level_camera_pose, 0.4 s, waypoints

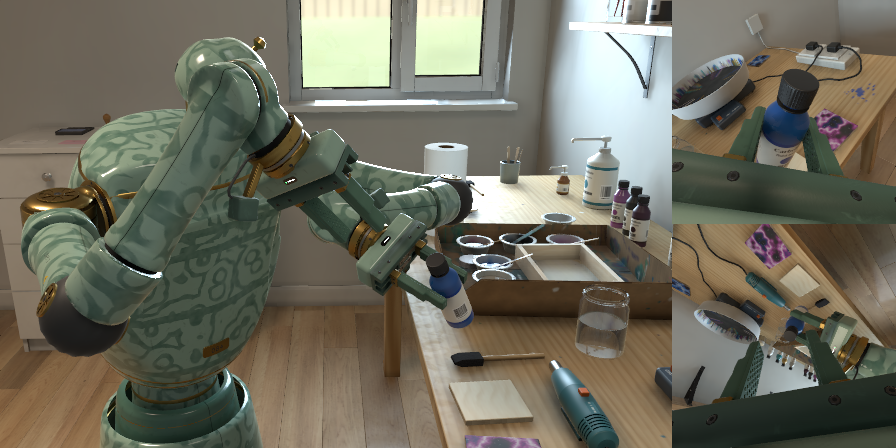R 23 240 723, 62 74 25, -72 42 55, 47. L 152 364 821, 76 31 -57, -64 52 -57, 40. Camera 566, 0 31 95, 100 1 0
R506560431562574525428542555047 L538591455576531443436552443040

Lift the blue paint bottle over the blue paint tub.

R519562438549581532442503582047 L538591455576531443437552443033
